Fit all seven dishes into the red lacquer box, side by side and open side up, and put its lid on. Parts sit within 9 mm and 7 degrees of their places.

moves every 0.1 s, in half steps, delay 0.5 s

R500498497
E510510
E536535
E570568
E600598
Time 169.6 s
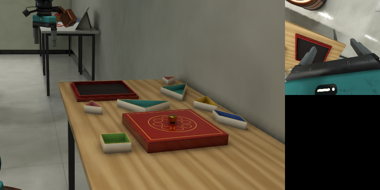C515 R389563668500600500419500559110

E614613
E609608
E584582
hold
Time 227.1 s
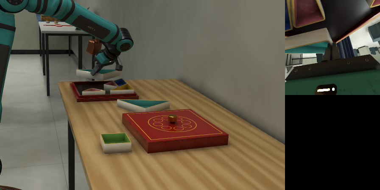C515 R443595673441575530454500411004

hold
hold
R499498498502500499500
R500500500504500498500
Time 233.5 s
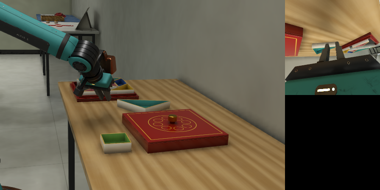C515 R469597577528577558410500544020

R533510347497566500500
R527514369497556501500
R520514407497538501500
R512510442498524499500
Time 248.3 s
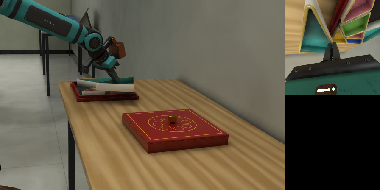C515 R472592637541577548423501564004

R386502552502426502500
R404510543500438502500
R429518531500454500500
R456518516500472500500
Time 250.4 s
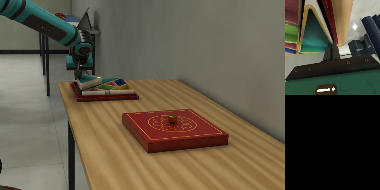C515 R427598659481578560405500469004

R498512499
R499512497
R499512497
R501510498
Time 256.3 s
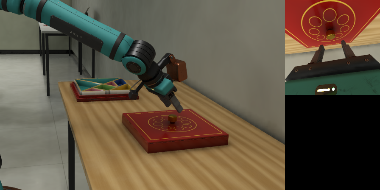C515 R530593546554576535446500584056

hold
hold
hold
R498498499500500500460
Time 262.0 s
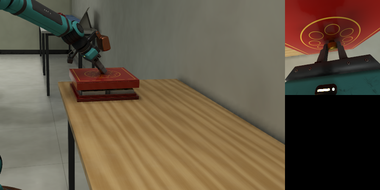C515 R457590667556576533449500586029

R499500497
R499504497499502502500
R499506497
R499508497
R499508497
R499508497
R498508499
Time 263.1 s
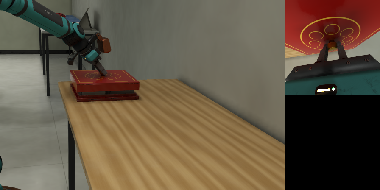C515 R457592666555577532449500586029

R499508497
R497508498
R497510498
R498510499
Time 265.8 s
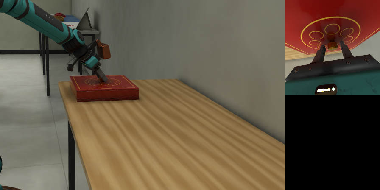C515 R457599666555577532449500586048

R460422477500498500540
R442404464500500500523
R428400457
R422402451
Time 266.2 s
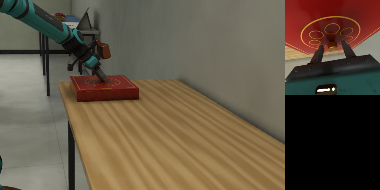C515 R457598666555577532450500586058

R429422458
R449446468
R471470483
hold
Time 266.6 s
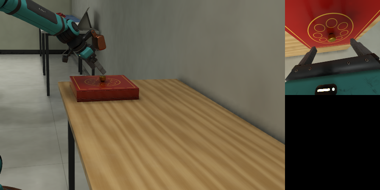C515 R450586662555577533449500586110

hold
hold
hold
hold
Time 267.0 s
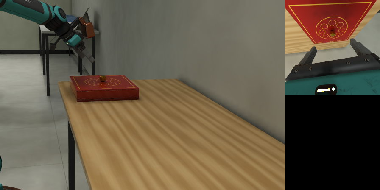C515 R439574656556576533449500586110

hold
hold
hold
hold
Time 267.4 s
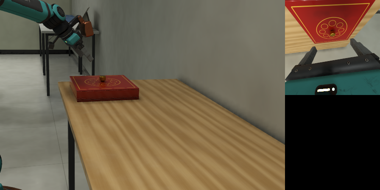C515 R439573656555577532449500586110

hold
hold
hold
hold
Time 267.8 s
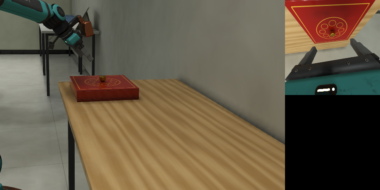C515 R439573656555577532449500586110

hold
hold
hold
hold
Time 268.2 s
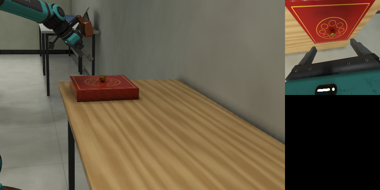C515 R439573656555577532449500586110

done
